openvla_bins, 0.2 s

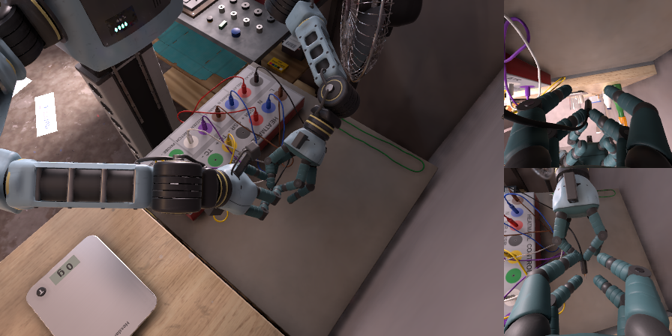R 22 43 646, 56 7 82, 62 62 -48, 24, tips 19 -20 131, 19 20 131, -19 16 131, -19 -16 131. L 55 42 710, -54 83 15, 68 53 -51, 44, tips 19 30 131, 19 -30 132, -19 -8 126, -19 9 126. Base. Camera 751, -4 -49 -87

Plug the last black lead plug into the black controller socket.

132 122 126 130 115 203 54 128 129 128 128 127 128 128 128 128 128 128 128 103 106 131 139 164 135 99 128 128 128 128 128 128 128 128 128 128 128 128 128 128 128
